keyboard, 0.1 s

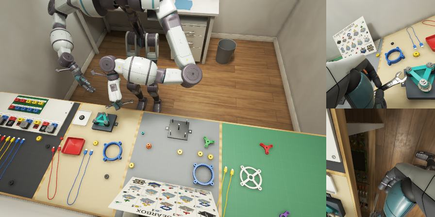R -573 952 777, 79 6 -61, -4 100 4, 64, tips 22 16 153, 30 100 155, 6 100 155. L -303 850 551, 0 100 -1, -27 1 96, 0, tips 24 -44 134, 27 -70 135, 9 -56 78. Base. Camera 984, -4 85 52, 100 4 0

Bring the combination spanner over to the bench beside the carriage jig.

R> f5 s1 x18 thumb 0 3 0 index 0 -4 0 middle 0 -3 0 L> a5 f1 w3 q2
